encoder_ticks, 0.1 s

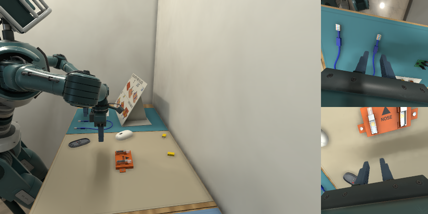R joints 92 63 -109 132 -101 76 88, 327 -229 91, 1 1 -100, -31 -95 -1, 28. L joints 82 53 -103 124 -105 77 -128, 352 194 56, 0 1 -100, 37 93 0, 31. Torso joints 397. Base. Camera 99 -1060 508, 51 81 -30, 85 -52 7
3100,2766,806,3549,900,2915,3051,28,2981,2653,872,3457,849,2922,587,31,397,0,0,2048

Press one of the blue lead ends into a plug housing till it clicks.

3100,2765,806,3549,900,2915,3051,28,2976,2651,870,3452,843,2917,586,31,397,0,0,2048
